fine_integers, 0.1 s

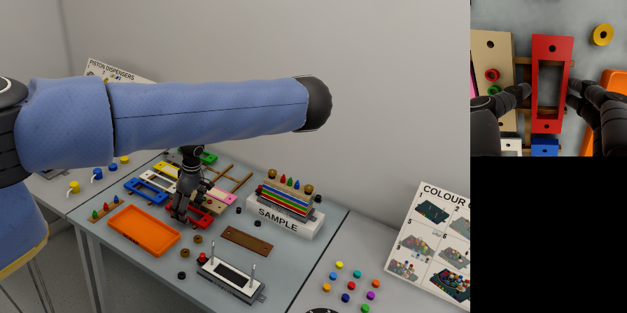R 661 -136 30, -3 0 -100, -100 -1 3, 56, tips 0 -40 176, 15 39 178, -15 39 178. Base. Camera -131 -750 948, 72 41 -56, 54 -84 7
66127,-13551,3006,22174,-22036,-317,5607,0,-3978,17650,1517,3894,17821,-1517,3862,17837,0,0,0

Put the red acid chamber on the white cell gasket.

66114,-13536,3024,22172,-22034,-325,3649,0,-2383,17271,1517,2630,17536,-1517,2618,17553,0,0,0
